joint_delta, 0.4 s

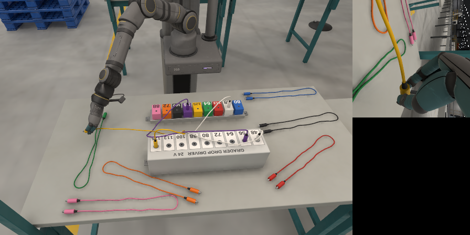R joints 52 55 22 76 92 -11 -153, 553 -403 88, -1 -55 -83, 100 -6 3, 3, tips 12 28 104, 15 48 106, 6 38 52. Torso joints 583. Base. Camera 1148 -104 748, -69 4 -72, 7 100 -1

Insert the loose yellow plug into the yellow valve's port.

R484396556513707296498498t502513496i501487495m500500500 B500500500
